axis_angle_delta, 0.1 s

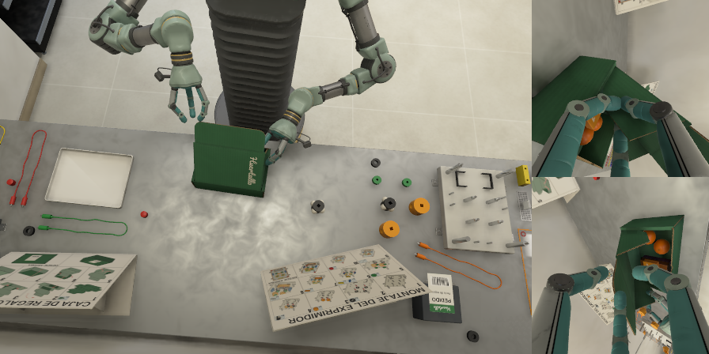R 517 -124 264, 67 19 -72, -61 69 -39, 37, tips 0 -27 147, 23 13 147, -23 13 147. L 570 116 120, 90 -35 -26, 41 46 79, 1, tips 0 7 145, 7 -3 142, -10 -6 147. Base. Camera 950 149 1149, -30 -3 -95, -16 99 2

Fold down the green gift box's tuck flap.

right position: -0.1 2.8 3.1; rotation: 0.15 0.06 -0.99 9.8; gripper: 3.7; thumb: 0.0 0.0 0.0; index: 0.0 0.0 0.0; middle: 0.0 0.0 0.0
left position: 0.0 0.0 -0.2; rotation: 0.86 0.35 -0.36 0.4; gripper: 0.0; thumb: -0.1 -1.1 -0.6; index: -0.9 0.4 -0.5; middle: 1.8 1.1 -1.2
base: 0.0 0.0 0.0
